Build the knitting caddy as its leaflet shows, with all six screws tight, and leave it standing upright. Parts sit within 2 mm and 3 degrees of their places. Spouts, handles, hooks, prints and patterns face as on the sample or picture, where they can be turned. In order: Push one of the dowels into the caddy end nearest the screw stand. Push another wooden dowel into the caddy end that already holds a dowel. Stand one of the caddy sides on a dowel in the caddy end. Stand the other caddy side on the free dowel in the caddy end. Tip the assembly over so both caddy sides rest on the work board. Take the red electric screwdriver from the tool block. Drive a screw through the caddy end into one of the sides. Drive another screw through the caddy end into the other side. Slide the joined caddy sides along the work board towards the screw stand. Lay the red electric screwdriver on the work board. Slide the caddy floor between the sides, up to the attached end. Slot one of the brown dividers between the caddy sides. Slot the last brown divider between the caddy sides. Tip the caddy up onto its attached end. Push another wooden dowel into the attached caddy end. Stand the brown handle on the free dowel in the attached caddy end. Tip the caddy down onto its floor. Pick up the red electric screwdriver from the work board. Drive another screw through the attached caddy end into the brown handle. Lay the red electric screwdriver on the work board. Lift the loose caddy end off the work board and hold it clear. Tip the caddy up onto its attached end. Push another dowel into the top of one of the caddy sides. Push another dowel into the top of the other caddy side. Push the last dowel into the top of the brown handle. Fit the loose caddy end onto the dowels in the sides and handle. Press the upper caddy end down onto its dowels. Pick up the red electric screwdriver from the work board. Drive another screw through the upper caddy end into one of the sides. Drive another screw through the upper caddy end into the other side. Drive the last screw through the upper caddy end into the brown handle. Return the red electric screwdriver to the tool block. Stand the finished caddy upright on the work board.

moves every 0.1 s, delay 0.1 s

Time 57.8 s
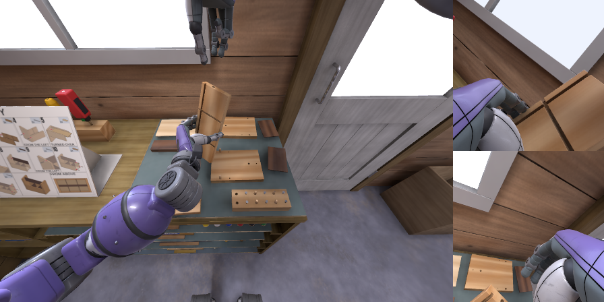C549 R492531345500600500548500588040t515520624i524574626m506575625r490540566e549495295 L487578340556521580581510442082t515500625i521403627m503404625r487404622e421599253 E500549

L515502503509492487500e530513496
L513502504508493488500
L511502502506495491500
L507500501504497494500
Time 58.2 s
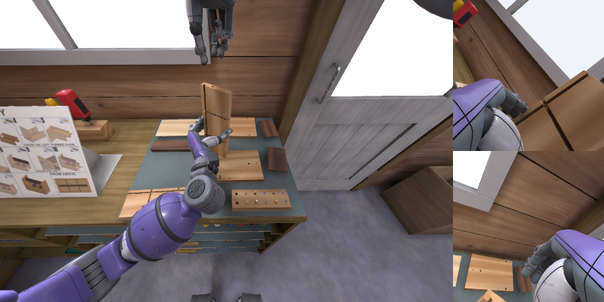C549 R492531345500600500548500588040t515520624i524574626m506575625r490540566e549495295 L492578342549503587587502451082t515500625i521403627m503404625r487404622e432604251 E500549

L504500501
Lt502460496i500516502
L500499500
hold
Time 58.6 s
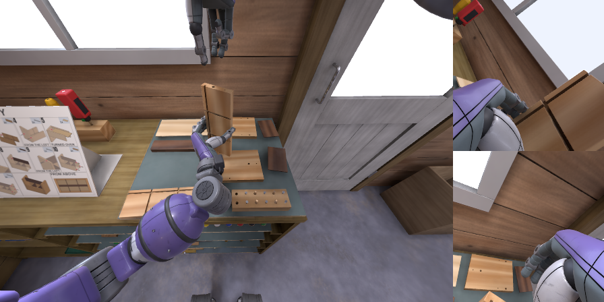C549 R492531345500600500548500588040t515520624i524574626m506575625r490540566e549495295 L493578342548500588588500452082t515500625i521403627m503403625r487403622e434604251 E500549

R500501500
R500507500
R500515500
R500525500
